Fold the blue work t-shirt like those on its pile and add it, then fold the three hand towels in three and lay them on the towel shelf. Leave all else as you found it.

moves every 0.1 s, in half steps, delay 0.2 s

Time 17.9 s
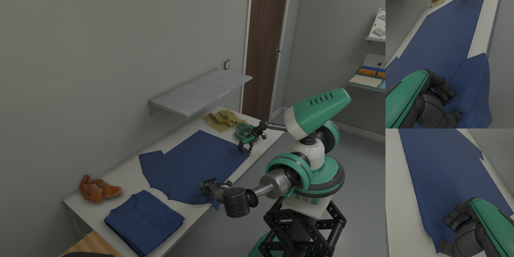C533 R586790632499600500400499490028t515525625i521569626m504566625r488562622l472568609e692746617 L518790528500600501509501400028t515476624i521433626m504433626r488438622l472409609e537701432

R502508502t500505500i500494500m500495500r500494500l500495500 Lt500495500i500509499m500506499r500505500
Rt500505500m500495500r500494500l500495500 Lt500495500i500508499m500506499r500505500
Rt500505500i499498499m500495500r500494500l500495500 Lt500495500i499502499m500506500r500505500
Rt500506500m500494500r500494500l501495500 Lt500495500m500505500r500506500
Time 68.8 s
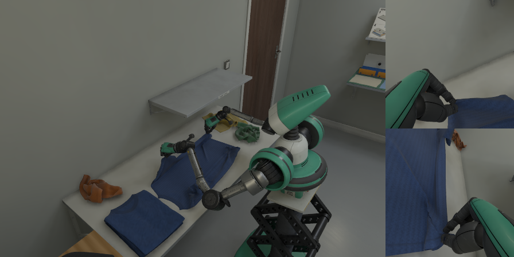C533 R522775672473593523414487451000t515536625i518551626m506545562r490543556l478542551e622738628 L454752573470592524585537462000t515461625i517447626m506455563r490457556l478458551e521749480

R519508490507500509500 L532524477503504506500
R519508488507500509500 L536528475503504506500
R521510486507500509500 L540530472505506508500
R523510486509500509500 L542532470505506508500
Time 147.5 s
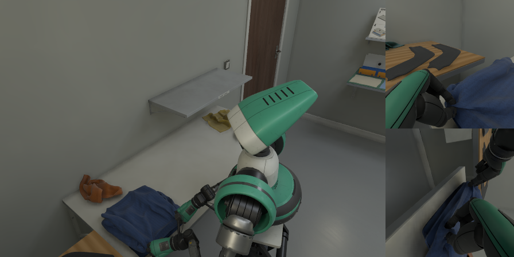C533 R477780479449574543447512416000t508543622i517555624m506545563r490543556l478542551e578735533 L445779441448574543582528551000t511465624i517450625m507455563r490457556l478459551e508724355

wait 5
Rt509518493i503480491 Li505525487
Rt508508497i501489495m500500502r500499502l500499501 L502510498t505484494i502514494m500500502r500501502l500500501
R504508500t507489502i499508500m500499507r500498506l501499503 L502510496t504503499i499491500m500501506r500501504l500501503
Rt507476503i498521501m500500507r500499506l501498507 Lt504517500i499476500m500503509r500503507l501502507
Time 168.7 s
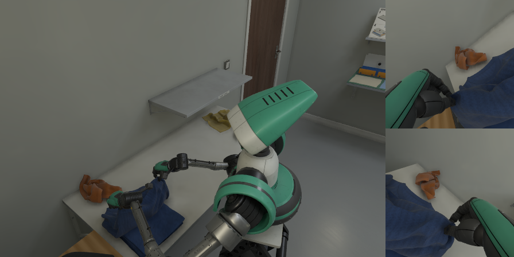C533 R453739506483598511419480554000t516551623i515569625m506546563r490543556l478542551e549734526 L414739461485598514572520433000t516449623i515434625m506455564r490458556l478458551e481706364

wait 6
R493490507502500502500 L493490507
R485482513 L485482513502500502500
R478474518502500504500 L478474520502500504500
R476470520 L474470520502500504500
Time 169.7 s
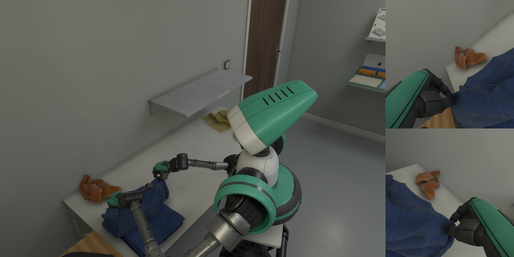C533 R452738507482598512419479554000t516551623i515569625m506546563r490543556l478542551e548733526 L413738462485598514572521433000t516449623i515434625m506455564r490458556l478458551e480706366

R472464525502500504500 L472464523502500504500
R470460527502500504500 L470460525504500504500
R468456527503500506500 L468456529505500506500
R466452527503500506500 L466452527505500506500e479480532
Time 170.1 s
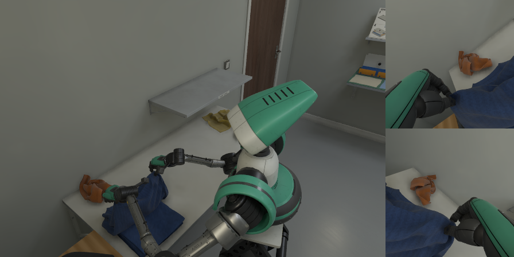C533 R447733511481597513419477554000t516551623i515569625m506546563r490543556l478542551e544731527 L408732466483597516571523434000t516449623i515434625m506455564r490458556l478458551e477705370

R466450529505500506500 L466448527505498506500e477476532
R466446529505500506500 L466446529505500506500
R466444529505500506500 L466446529505500506500
R466440529503500508500 L466440527505500506500
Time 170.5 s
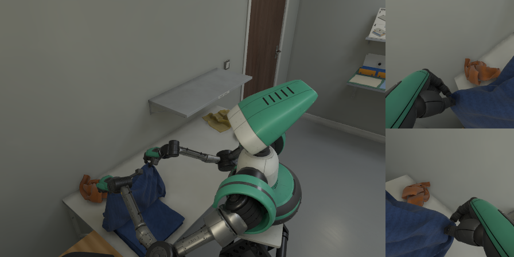C533 R440723517477596515420473553000t516551623i515569625m506546563r490543556l478542551e538727528 L401723472480596519571528435000t516449623i515434625m506455564r490458556l478458551e473701377

R468440527503500508500 L468440527505500506500
R470442525505500506500 L468440527505500506500
R470440525505500506500e469464511 L470440525505500506500
R472440525505500506500 L472440523504500504500
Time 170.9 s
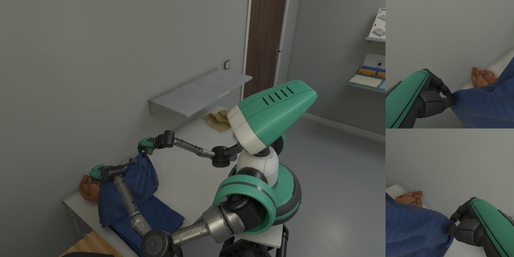C533 R432710523473595518421468553000t516551623i515569625m506546563r490543556l478542551e529720529 L394710479476595522569532435000t516449623i515434625m506455564r490458556l478458551e468695387

R474440522503500506500 L474440522504500504500
R476442520502500504500 L476442520505498506500
R480444518502500504500 L480444518
R481448516503500506500 L481446516502500504500
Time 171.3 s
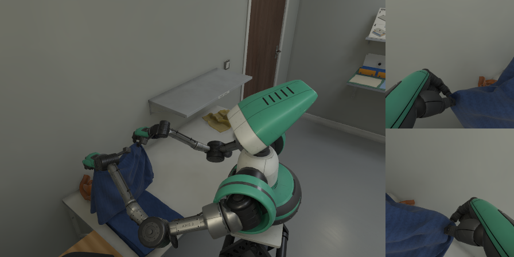C533 R427699528470593520422464552000t516551623i514569625m506546563r490543556l478542551e525714531 L388699483474593524568536436000t516449623i515434625m506455564r490458556l478458551e466690392

R483452514 L483450514504500504500
R487456511502500504500 L485456511504500504500
R489462509 L489462509502500504500
R491470509502500504500e491474515 L491468509
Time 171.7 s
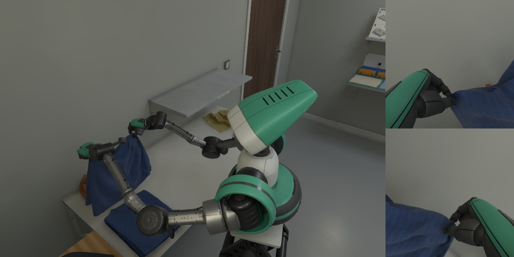C533 R422688531468592521423461551000t516551623i514569625m506546563r490543556l478542551e519707531 L384688487472592526568539437000t516449623i515434625m506455564r490458556l478458551e465684399

R496480504e497482516 L496482504
hold
L500498500
hold
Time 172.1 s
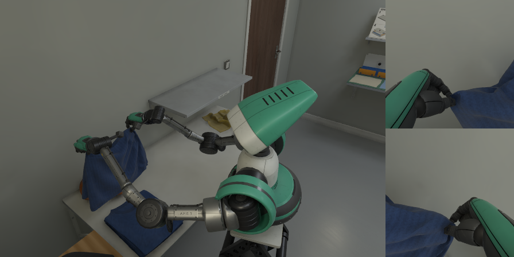C533 R420682533466591523424459551000t516551623i514569625m506546563r490543556l478542551e517702533 L382682488470592527567540438000t516449623i515434625m506455564r490458556l478458551e464680402

R500500500
L502498500
hold
hold
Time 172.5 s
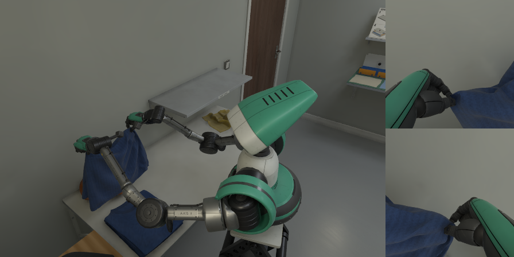C533 R420682533466591523424459551000t516551623i514569625m506546563r490543556l478542551e517702533 L382682488470591527567540438000t516449623i515434625m506455564r490458556l478458551e464680402

hold
hold
hold
hold
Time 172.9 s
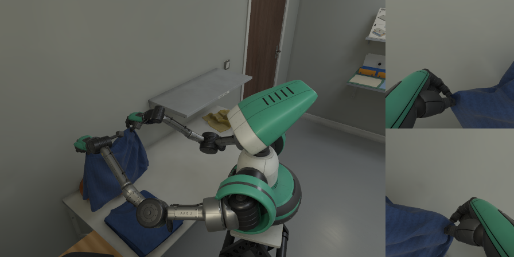C533 R420682533466591523424459551000t516551623i514569625m506546563r490543556l478542551e517702533 L382682488470591527567540438000t516449623i515434625m506455564r490458556l478458551e464680402

hold
hold
hold
hold
